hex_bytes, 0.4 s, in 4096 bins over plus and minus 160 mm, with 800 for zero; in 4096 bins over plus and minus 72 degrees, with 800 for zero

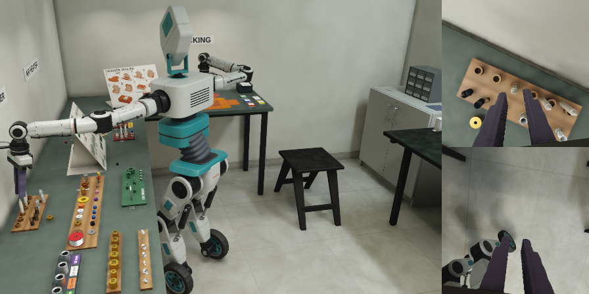R -99 717 2504, 2 100 -8, 97 0 23, 19. L -793 790 1367, -11 99 -12, -72 0 69, 25. Base. Camera 899, 0 39 92, 100 -1 0

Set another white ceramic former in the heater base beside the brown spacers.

800800800800800800DA27DD7EB941800800800CD0800800800
